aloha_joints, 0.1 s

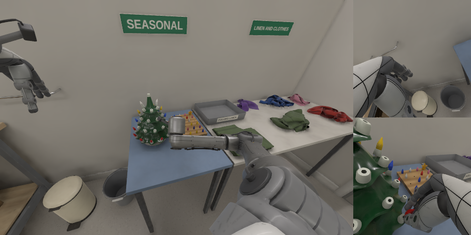R joints 26 60 -37 128 16 -99 125, 608 -375 105, 44 15 -89, 41 -91 5, 4, tips 17 40 134, 26 62 135, 7 59 135, -11 47 60. L joints 104 51 -58 87 -102 96 -123, 629 72 443, 0 0 -100, -100 0 0, 104, tips 9 10 133, 25 -112 135, 6 -113 135, -11 -113 131. Torso joints 672. Base. Head -37 33. Camera 126 -55 591, 67 -51 -55, -61 -80 0
[1.822, 0.887, -1.018, 1.510, -1.778, 1.672, -2.152, 1.00, 0.009, 0.010, 0.133, 0.025, -0.112, 0.135, 0.006, -0.113, 0.135, -0.011, -0.113, 0.131, 0.448, 1.050, -0.645, 2.235, 0.279, -1.727, 2.188, 0.04, 0.017, 0.040, 0.134, 0.026, 0.062, 0.135, 0.007, 0.059, 0.135, -0.011, 0.047, 0.060, 0.672, 0.000, 0.000, 0.000, -0.652, 0.575]

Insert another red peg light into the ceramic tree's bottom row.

[1.823, 0.887, -1.018, 1.510, -1.778, 1.672, -2.152, 1.00, 0.009, 0.010, 0.133, 0.025, -0.112, 0.135, 0.006, -0.113, 0.135, -0.011, -0.113, 0.131, 0.446, 1.038, -0.656, 2.218, 0.262, -1.715, 2.189, 0.00, 0.016, 0.047, 0.131, 0.024, 0.055, 0.133, 0.006, 0.056, 0.133, -0.011, 0.047, 0.060, 0.672, 0.000, 0.000, 0.000, -0.651, 0.575]
